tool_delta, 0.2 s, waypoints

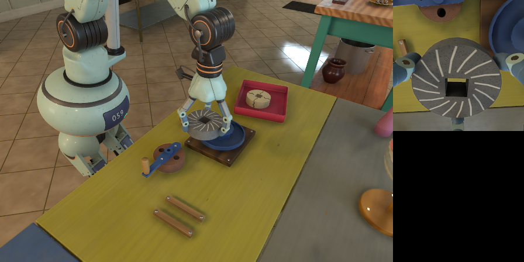R 36 452 582, -1 100 0, 93 1 37, 91, tips 0 -56 147, 46 26 147, -45 25 147. Base. Camera 638, 2 64 77, 100 -3 0

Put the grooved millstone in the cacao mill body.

R534537498500501495485t500526497i465479490m535481490 B500500500
